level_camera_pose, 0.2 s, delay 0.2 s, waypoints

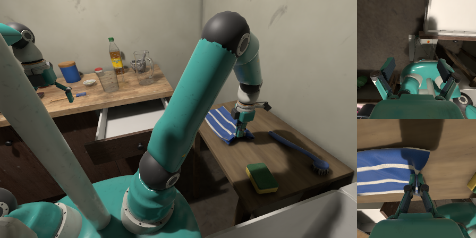R 235 471 548, -1 100 4, 19 4 -98, 3. L -478 285 543, 0 100 0, 96 0 27, 96. Camera 1367, -3 57 82, 100 6 0
R559618387499600504519504402003 L380571386500600500596500527096

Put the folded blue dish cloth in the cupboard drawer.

R559616387499600504519504402000 L381571386
